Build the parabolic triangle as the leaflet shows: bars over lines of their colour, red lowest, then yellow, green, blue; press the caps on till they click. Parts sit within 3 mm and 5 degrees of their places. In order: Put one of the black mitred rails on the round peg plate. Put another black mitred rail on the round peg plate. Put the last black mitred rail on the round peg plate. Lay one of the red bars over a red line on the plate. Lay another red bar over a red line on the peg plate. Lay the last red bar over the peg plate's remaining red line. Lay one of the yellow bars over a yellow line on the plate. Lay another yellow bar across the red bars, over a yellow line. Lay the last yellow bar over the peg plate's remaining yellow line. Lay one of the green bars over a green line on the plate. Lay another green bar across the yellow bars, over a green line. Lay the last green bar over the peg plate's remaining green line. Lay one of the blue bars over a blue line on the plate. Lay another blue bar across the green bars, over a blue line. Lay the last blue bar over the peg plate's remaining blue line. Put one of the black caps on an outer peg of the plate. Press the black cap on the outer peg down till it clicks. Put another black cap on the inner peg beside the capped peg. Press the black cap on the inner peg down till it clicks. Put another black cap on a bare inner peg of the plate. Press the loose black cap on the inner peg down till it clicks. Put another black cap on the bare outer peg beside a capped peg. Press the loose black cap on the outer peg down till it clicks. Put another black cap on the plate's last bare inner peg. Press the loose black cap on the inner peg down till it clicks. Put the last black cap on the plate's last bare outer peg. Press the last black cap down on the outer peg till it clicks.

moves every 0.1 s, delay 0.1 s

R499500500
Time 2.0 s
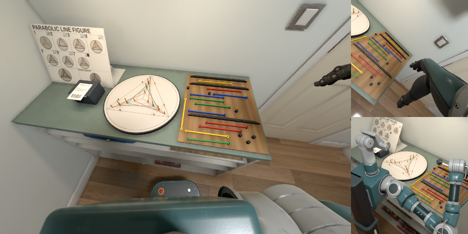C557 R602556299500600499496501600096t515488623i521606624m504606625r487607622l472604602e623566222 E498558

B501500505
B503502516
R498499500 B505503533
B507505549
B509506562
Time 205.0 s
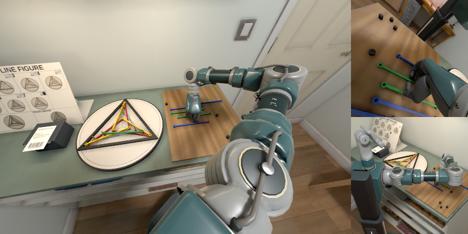C551 R526628353498600507507508401006t518532606i518562607m506543574r490541566l479539559e581554326 E455551

Rt500502500i500498501
Rt500504500i500496501
hold
R500501499t500503500i500495500
Rt500502500i501495500
Rt500502500i501495500
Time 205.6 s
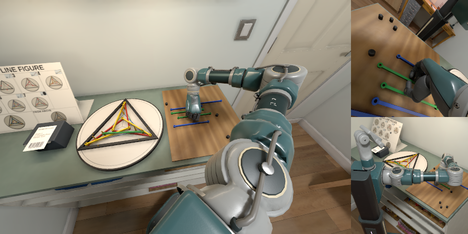C551 R526628353498600507507507401001t518535607i518559608m506543574r490541566l479539559e581554327 E455551

Rt500502500i501495500
Rt500502500i500495500
Rt500498499i500499499
Rt500505496i501494496m500500499r500500499l500500499
Rt502513492i503488492m500500497r500500497l501500497
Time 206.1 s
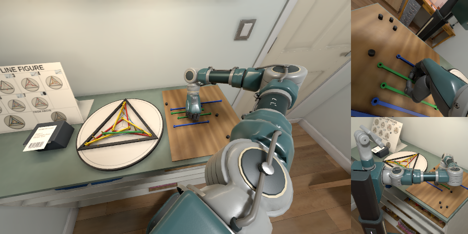C551 R526628353498600507507508401000t518536607i519555608m506544574r490541566l479539559e581554327 E455551

Rt502517489i503485490
Rt502516491m500500497r500500497
Rt502517490i503484490m500500497r500500497l501501498
Rm500500497l501501498
Ri503484490m500500497r500500497l500500498
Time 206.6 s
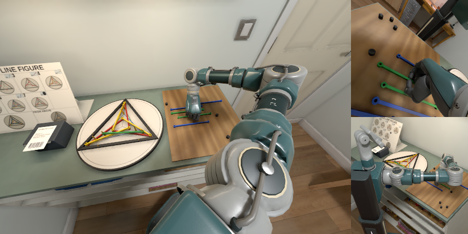C551 R526628353498600507507508401000t518538606i519554607m506544569r490540561l479540555e581554327 E455551

Rm500500497l500500498
Rr500501498l501498500
hold
Rm500500499
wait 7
R500498499
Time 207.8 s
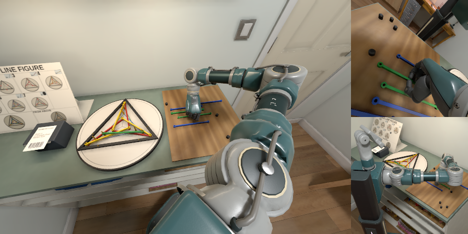C551 R526628353498600507507508401000t518537606i519554607m506544565r490541559l480538554e581554327 E455551

R500495499
R500491499
R500488498
R500486498
R500485498
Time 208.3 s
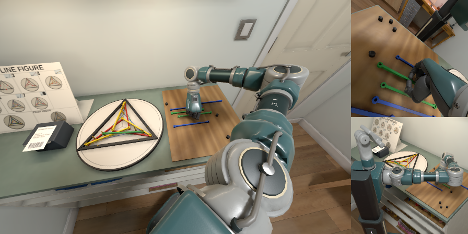C551 R526625353498600508507508401000t518537606i519554608m506544565r490541559l480538554e582554326 E455551

R500486499500501500500
R499489499
R500493499
R500497498
hold
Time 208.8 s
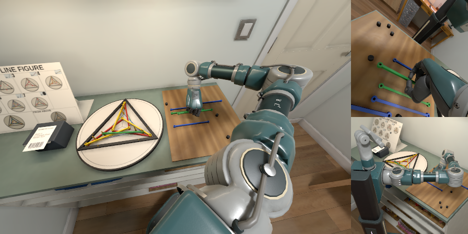C551 R526619353498600508507508401000t518537606i519554608m506544565r490541559l480538554e583554325 E455551

hold
R492497498500503500500
R482494498499506500500
R467492497498511499500
R456492496497516500500e478493515
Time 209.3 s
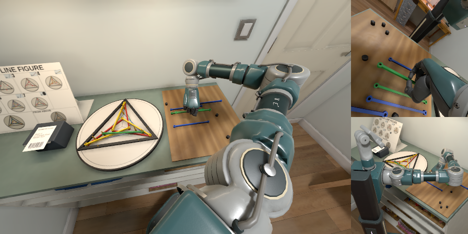C551 R521618353499600507501507400000t518537606i519554608m506544565r490541559l480538554e581553326 E455551

R451493495497518500500e476492516
R451493495497519500500e477492514
R451494495497519501500e477495514
R452494496498519501500e476494513
R452495495498518501500
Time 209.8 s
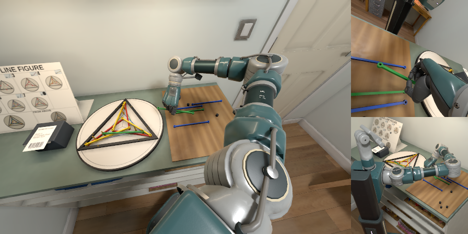C551 R497615350501600501469501405000t518537606i519554608m506544565r490541559l480538554e570550334 E455551

R451495495498518502500
R451496495497519502500
R451496496497519502500
R451497495498518502500
R451496495498518502500
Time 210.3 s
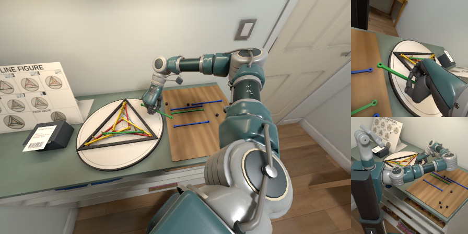C551 R472613348499600495441496420000t518537606i519554608m506544565r490541559l480538554e557548340 E455551

R452497495498519502500e476497507
R452498496498519503500e476495506
R452499496499519503500
R455500495499518503500
R465503496499513503500
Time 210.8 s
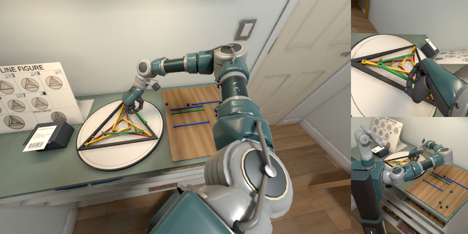C551 R447612346495600492418491443000t518537606i519554608m506544565r490541559l480538554e544546344 E455551

R477504497500509502500
R489503499
R496501498501502501500
hold
hold
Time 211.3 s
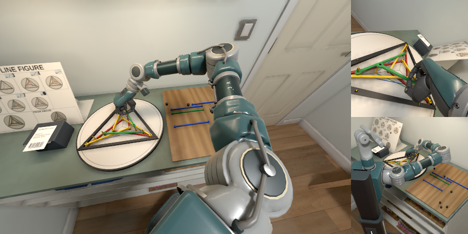C551 R438614345492599492413489453000t518537606i519554608m506544565r490541559l480538554e538546345 E455551

hold
hold
R500501499
R500502498
R499503498
R499503498
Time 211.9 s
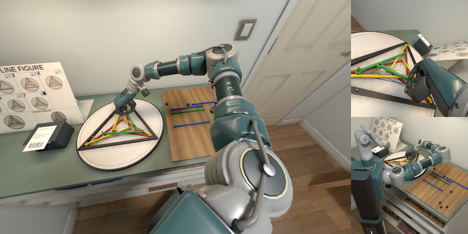C551 R438615345492599492413489453000t518537606i519554608m506544565r490541559l480538554e539547345 E455551

R500503499
R500503499
R500504499
R500504499
hold
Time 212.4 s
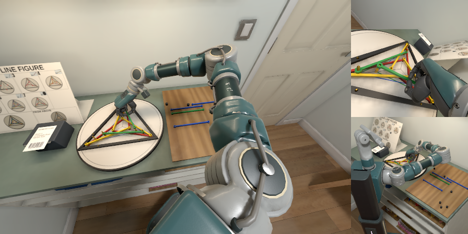C551 R438617345492599492412489453000t517537606i519554608m506544565r490541559l480538554e538548345 E455551

R500501499
hold
hold
R500504499e498498500
R500508499e495501501
R500510499499500499500
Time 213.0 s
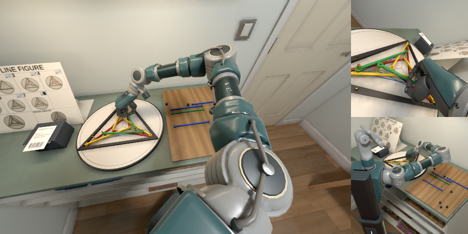C551 R438618345492599493412489453000t518538606i519554608m506544565r490541559l480538554e538548345 E455551

R500510499
R500507499500500500500
hold
hold
Rt501513492i502488492l499500500
Rt501505498i501496498l499500500
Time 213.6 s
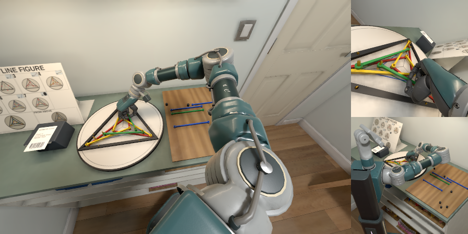C551 R438622345492599492412489453000t518537606i519554608m506544565r490541559l480538554e537550345 E455551

Rt500499500i500501500l501500500
R500500498t500498500l501500500
Rt499497500i499502500
Rt499497500i499503500
Rt500495501i499507500m500500501r500500501l500500501
Rt500497501m500500505r500500503l500500502
Ri499503500m500500506r500500504l500501504
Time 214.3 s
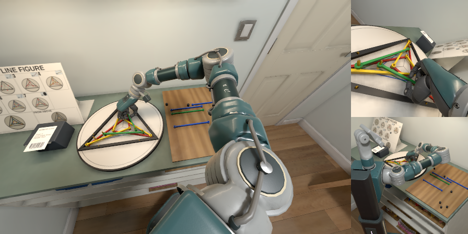C551 R438623345492599492412489453004t517533606i518560608m506544566r490541559l479538555e537550345 E455551

Rm500500506
Rm500500504l500501503
Rr500500502
Rm500500502
Rr500500502
Rr500499501
R500499499r500499501
R500495499r500499501
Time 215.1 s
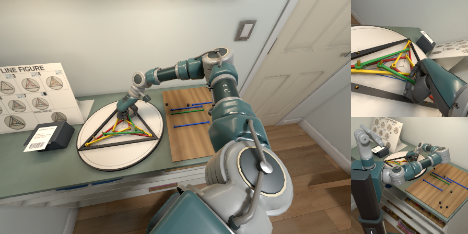C551 R438623345492599492412489453006t517532607i518562608m506543574r490541565l479539559e537550345 E455551

R501490499
R507487499501497500500
R515486501501494499500
R528490504501489498500
R538494506501484498500
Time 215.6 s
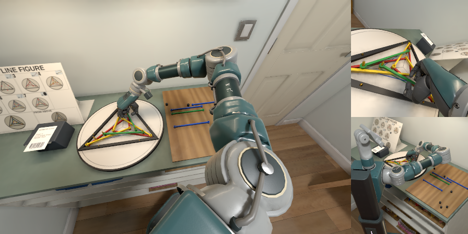C551 R441618346493599492414490449006t517532607i518562608m506543574r490540566l479539559e540549345 E455551

R543499507502482498500
R543499507502481498500e517500496
R543500506503481498500e516499496
R543500507503481498500e515500496
R544501507503482498500e517501495
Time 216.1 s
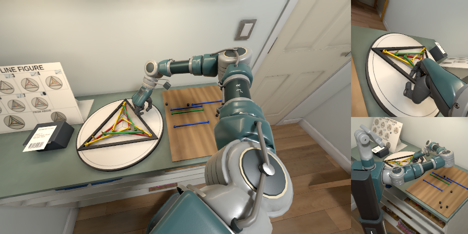C551 R462616350497600495433494426006t517532607i518562608m506543574r490540566l479539559e550549343 E455551

R545501507502482498500
R544502506503481498500
R544502507503481498500
R544502507503481498500
R544503507503482499500
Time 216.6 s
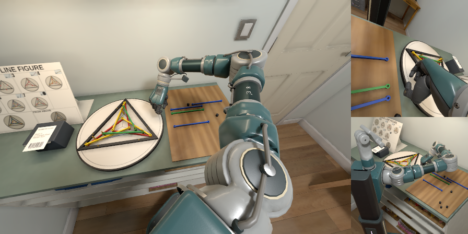C551 R484617354500600500461500408006t517532607i518562608m506543574r490540566l479539559e559549340 E455551

R544503506503482499500
R544504506503481499500
R543504507503481499500
R541505506503483499500
R532505505503487500500
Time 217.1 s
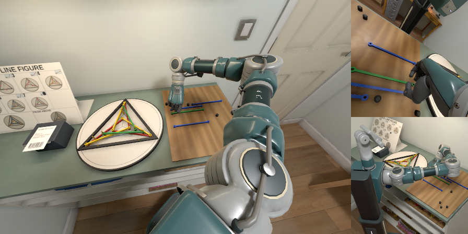C551 R507619359499600505493505400006t517532607i518562608m506543574r490540566l479539559e568551335 E455551

R522505503502491500500
R510503501501495499500
R503501499
hold
hold
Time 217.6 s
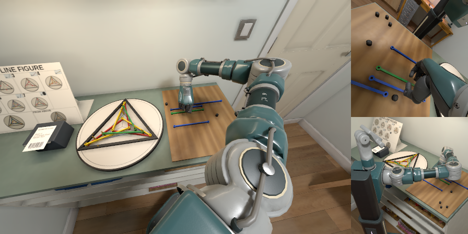C551 R517621361498600507507507401006t517532607i518562608m506543574r490540566l479539559e573552333 E455551

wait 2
R500505499e498498500
R500512499e497499501
R500514499e497500501
R500512499e497502502
R500508499e498501501
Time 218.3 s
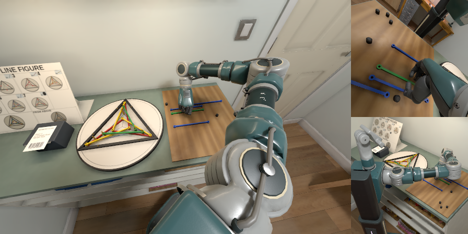C551 R517625361499600507507507401006t517532607i518562608m506543574r490540566l479539559e572552333 E455551

R500506498e498500501
R500503498
hold
hold
Rt500505500i501495500
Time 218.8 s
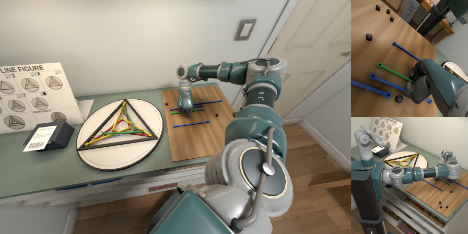C551 R517628361499600508507508401006t517532607i518562608m506543574r490540566l479539559e571552334 E455551

hold
Ri501495500
Ri500495500
Rt500501500i500495500
Rt500501500i500495500
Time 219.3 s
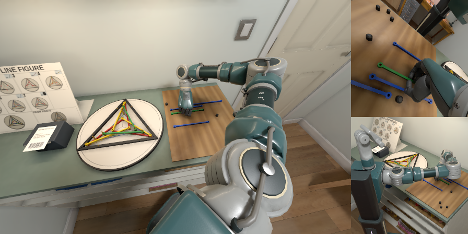C551 R517628361499600507507507400000t517537607i519556608m506543574r490540566l479539559e571552334 E455551

Rt501504496i501494496m500500499r500500499l500500499
Rt502511492i503489491m500500497r500500497l500500498
Rt503516489i504485488l501500497
Rm500500497r500500497
Rt502517490i504483489m500500497r500500497l501501497
